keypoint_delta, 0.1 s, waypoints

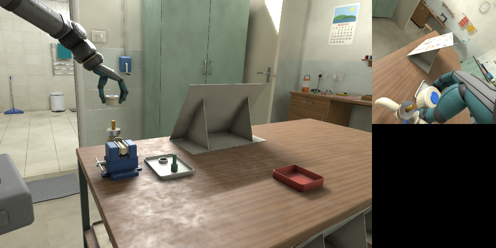R -232 132 793, 0 100 0, 94 0 35, 37, tips 13 12 104, 20 62 105, 5 61 106. Base. Camera 350, 1 25 97, 100 -4 0

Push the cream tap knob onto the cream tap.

R501500500511499505485500494t501521496i499490498m500489497 B500499500
